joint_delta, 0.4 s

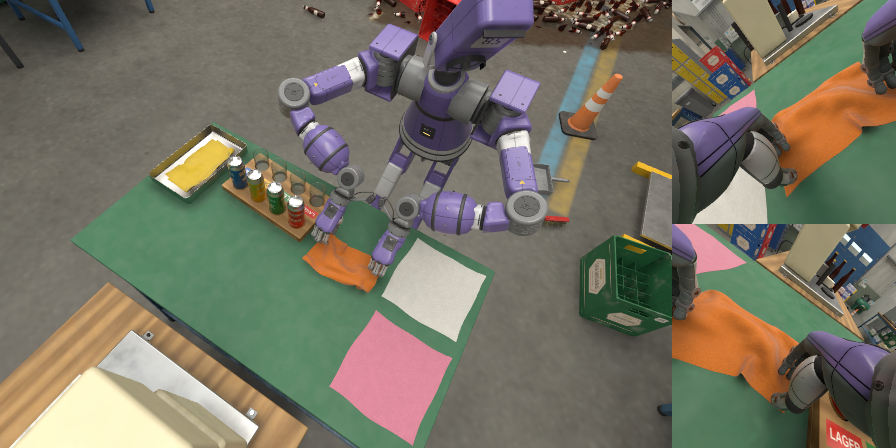R joints 109 37 -110 113 -143 72 -82, 508 -98 24, 0 -1 -100, 99 -10 0, 29, tips 15 25 124, 21 69 125, 4 69 125, -13 69 122. L joints 107 36 -108 113 36 -71 95, 508 79 25, 1 0 -100, -100 -4 -1, 29, tips 15 -25 125, 21 -69 126, 4 -69 125, -12 -69 122. Torso joints 444. Base. Camera 1026 172 1035, -48 -23 -85, -53 85 6

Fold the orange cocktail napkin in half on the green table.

R490494497489487495505501t500500500i500500500m500500500r500501500 L489495498491487503506501t500500500i499501500m500500500r500500500 B500500500
